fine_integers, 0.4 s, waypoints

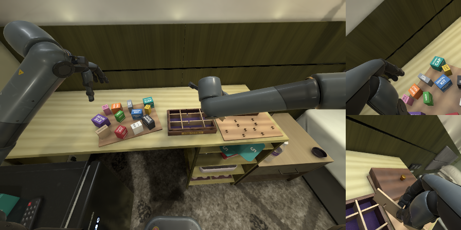R 582 -195 134, 12 -5 -99, 61 -78 12, 0, tips 17 40 122, 24 55 124, 6 53 124, -14 43 56. L 546 305 267, 0 0 -100, -100 0 0, 96, tips 17 13 122, 29 -106 123, 6 -107 125, -18 -107 121. Base. Camera 131 1 560, 69 1 -73, 2 -100 0
58228,-19487,13448,28820,9933,1475,0,1684,4013,12249,2422,5514,12428,560,5335,12385,-1354,4268,5645,54591,30469,26695,-22215,22209,13,9600,1693,1269,12195,2906,-10600,12348,560,-10691,12459,-1799,-10702,12099,0,0,0

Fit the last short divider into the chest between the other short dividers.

59576,-10025,12613,29892,4906,1467,0,2107,6957,10720,2324,3833,11643,560,3882,11591,-1344,4272,5637,54549,30469,26675,-22211,22213,-16,9600,1693,1269,12195,2906,-10600,12348,560,-10691,12459,-1799,-10702,12099,8,0,0
